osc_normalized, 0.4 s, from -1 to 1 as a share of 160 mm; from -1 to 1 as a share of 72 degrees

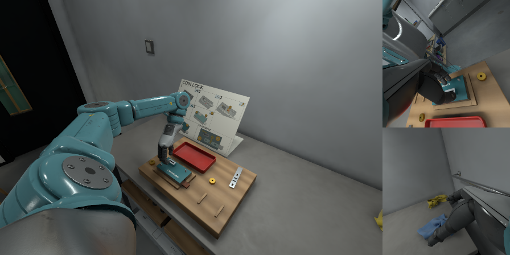R 425 -269 227, 36 77 -53, 92 -38 6, 96, tips 15 -12 123, 21 106 124, 4 106 125. L 330 521 109, 0 0 -100, 79 61 0, 30, tips 15 -24 124, 24 -69 125, 7 -70 126. Base. Head 55 34. Camera 125 72 570, 48 68 -55, 82 -58 0

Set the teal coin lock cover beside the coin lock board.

[0.000, 0.000, 0.000, 0.000, 0.000, 0.000, -1.00, 0.000, 0.000, 0.000, 0.000, 0.000, 0.000, 0.000, 0.000, 0.000, 0.046, -0.058, 0.003, 0.001, 0.000, -0.270, 0.37, 0.000, 0.000, 0.000, 0.000, 0.000, 0.000, 0.000, 0.000, 0.000, 0.000, 0.000, 0.000, 0.000, 0.000]
